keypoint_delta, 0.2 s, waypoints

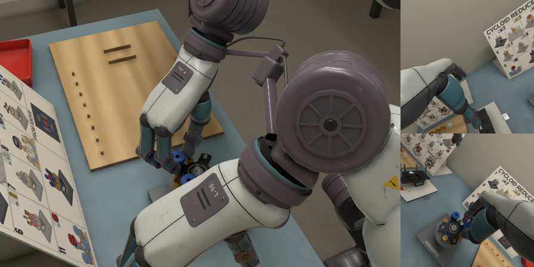R -31 604 544, 0 100 3, -76 2 -65, 16, tips 22 38 153, 33 74 154, 9 75 154. L -11 491 268, 0 100 0, 93 0 37, 119, tips 22 14 152, 30 -130 154, 6 -130 154. Camera 1538, 1 72 70, 100 -1 0

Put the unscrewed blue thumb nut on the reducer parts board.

R499500502484500491518499501t501509497i499496499m500497499 L500500500500500500500500500
